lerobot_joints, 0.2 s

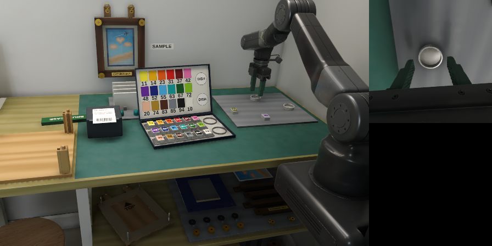R joints 3 73 35 0 71 80, 781 -106 852, 0 0 -100, -99 -11 0, 58. Torso joints 487. Base. Camera -512 598 1382, 86 -25 -45, -25 -97 5
{"j1.pos": 3.2, "j2.pos": 73.3, "j3.pos": 35.3, "j4.pos": -0.2, "j5.pos": 71.2, "j6.pos": 80.3, "grip.pos": 52, "t1.pos": 487.2, "forward.pos": 0.0, "left.pos": 0.0, "turn_left.pos": 0.0}

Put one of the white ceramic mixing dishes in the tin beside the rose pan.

{"j1.pos": 3.2, "j2.pos": 74.5, "j3.pos": 34.8, "j4.pos": -0.1, "j5.pos": 70.5, "j6.pos": 80.7, "grip.pos": 52, "t1.pos": 487.1, "forward.pos": 0.0, "left.pos": 0.2, "turn_left.pos": 0.0}
